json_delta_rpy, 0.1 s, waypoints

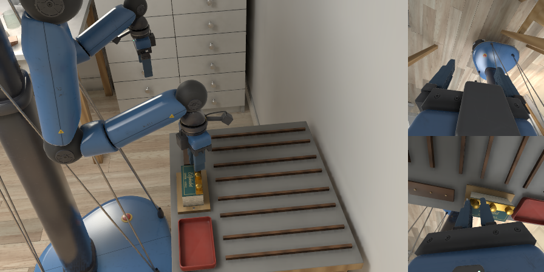R 321 -232 74, -1 0 -100, 17 -99 0, 21. L 281 280 90, 0 0 -100, 0 -100 0, 94. Base. Camera 142 -1017 880, 19 73 -66, 95 -29 -5

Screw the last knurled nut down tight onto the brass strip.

{"right": {"position": {"x": -0.2, "y": 0.6, "z": -0.4}, "rotation": {"roll": 0.0, "pitch": -0.1, "yaw": -0.4}, "grip": 0.24}, "left": {"position": {"x": 0.5, "y": -0.5, "z": 0.3}}, "base": {"forward": 0.4, "left": -0.2, "turn_left": 0.0}}
